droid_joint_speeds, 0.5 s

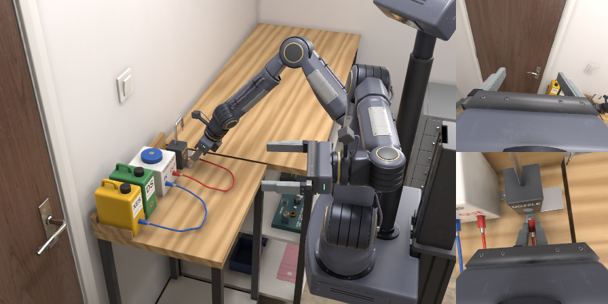R joints 2 48 -1 91 -66 17 -125, 633 -226 48, 52 -2 -85, -5 -100 -1, 13. L joints 94 -54 -12 128 81 93 91, 231 355 496, 98 17 -7, 17 -98 9, 110. Torso joints 553. Base. Camera 45 1180 1103, 26 -78 -56, -95 -32 0

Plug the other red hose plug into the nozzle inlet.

[0.05, 0.01, 0.07, -0.03, 0.03, 0.03, -0.12, 1.00, 0.00, 0.00, 0.00, 0.00, 0.00, 0.00, 0.00, 0.00, 0.000, 0.000, 0.000, 0.000]
